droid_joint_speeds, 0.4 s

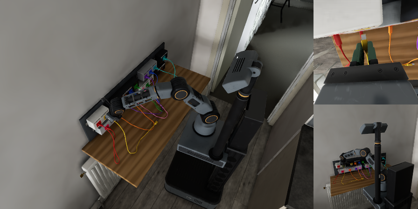R joints -32 34 75 -20 52 51, 591 276 1079, 42 -6 -91, -15 -99 -1, 14. Torso joints 528. Base. Camera 32 859 2099, 26 -59 -76, -91 -40 0

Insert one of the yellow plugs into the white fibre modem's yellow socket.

[0.02, 0.06, -0.10, 0.02, 0.03, -0.04, 1.00, 0.000, 0.000, 0.000, 0.000]
